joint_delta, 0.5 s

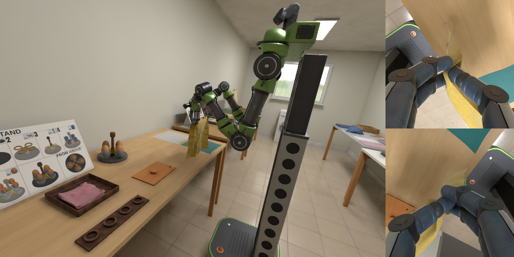R joints -12 4 139 19 -100 168, 449 -96 1134, 6 9 -99, -81 -58 -10, 0, tips 0 -2 144, 12 -2 146, -12 2 148. L joints -1 3 136 26 -100 161, 456 151 1115, 3 -10 -99, 82 -57 9, 0, tips 0 3 146, 12 -5 147, -12 -6 147. Torso joints 728. Base. Camera 26 1184 1381, 37 -89 -26, -91 -41 11

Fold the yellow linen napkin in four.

R503493502490501502500t500521487i500483490m500479488 L489501536470481533500t500475485i500520489m500520489 B500500500
